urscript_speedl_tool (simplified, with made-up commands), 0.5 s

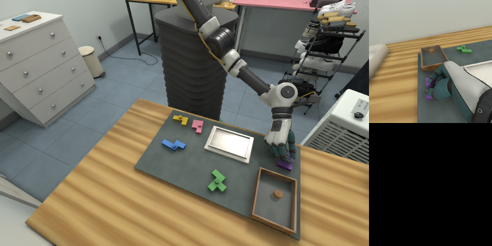R 343 528 286, 43 73 -53, -77 -1 -64, 2, tips 15 34 124, 16 59 125, 7 43 71, -10 40 63, -21 39 57. Base. Camera 569, -3 76 65, 100 4 0

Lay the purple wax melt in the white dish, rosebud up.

speedl(in_tool([0.035, 0.000, -0.039, 0.00, 0.00, 0.00]), a=5)
rq_move(255)
set_thumb([0.000, 0.002, 0.000])
set_index([0.000, 0.000, 0.000])
set_middle([0.000, 0.001, -0.010])
set_ring([0.000, 0.001, -0.010])
set_little([-0.001, 0.001, -0.006])
set_base([0.000, 0.000, 0.000])
